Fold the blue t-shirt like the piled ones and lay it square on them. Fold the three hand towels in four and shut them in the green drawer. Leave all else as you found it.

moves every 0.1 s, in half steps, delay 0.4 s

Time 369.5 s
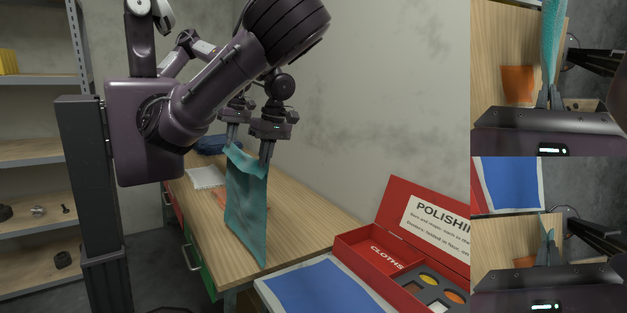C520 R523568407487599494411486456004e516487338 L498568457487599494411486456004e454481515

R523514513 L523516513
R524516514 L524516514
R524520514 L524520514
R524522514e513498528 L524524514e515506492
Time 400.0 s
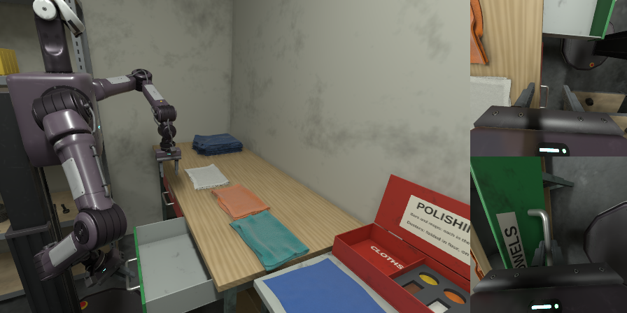C520 R412685418560575528432566468012e422593369 L426625513499600500409499459056e385520561

R469502487
R469502487
R469502487
R469502487
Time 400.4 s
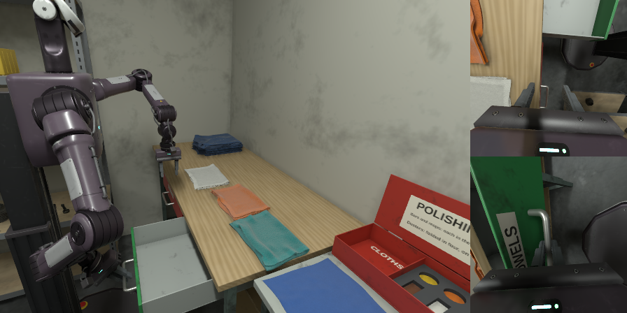C520 R410685417560575528432566468012e420593368 L426625513499600500409499459056e385520561

R470502488499500502500
R470502488
R469502487
R469502487
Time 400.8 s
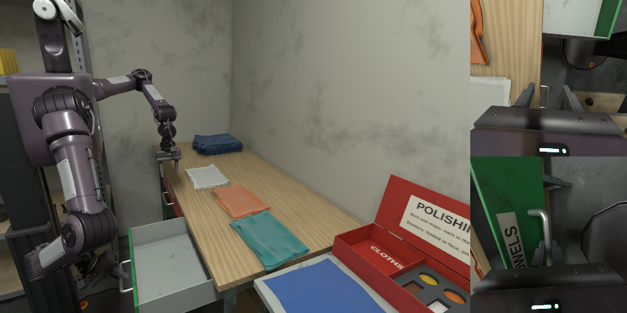C520 R407685416560575528432566468012e417593366 L426625513499600500409499459056e385520561

R470502488
R470502488
R470502488
R469502487
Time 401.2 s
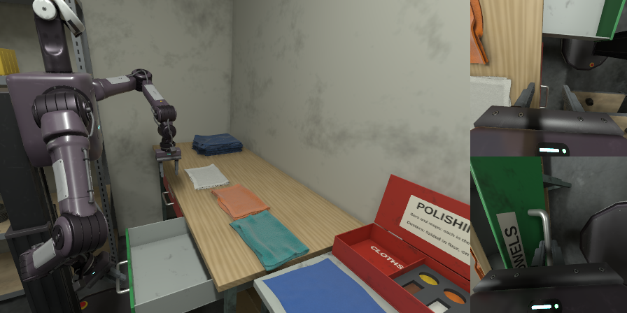C520 R405685415560575528432566468012e413593363 L426625513499600500409499459056e385520561

R469502487
R468502489
R469502490
R469502490
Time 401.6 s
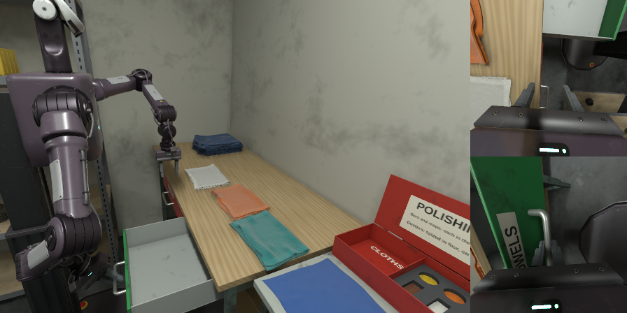C520 R403685414560575528432566468012e411593362 L426625513499600500409499459056e385520561

R468502489
R468502489
R468502489
R469502490
